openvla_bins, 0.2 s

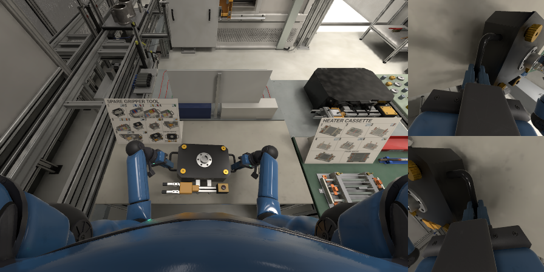R 173 177 877, -60 43 67, 80 30 52, 12. L -182 157 826, 50 46 74, 87 -27 -41, 12. Base. Head 0 58. Camera 906, 0 -53 -85

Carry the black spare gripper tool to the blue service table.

131 120 108 129 138 124 0 128 128 128 129 130 129 0 128 128 128 128 128
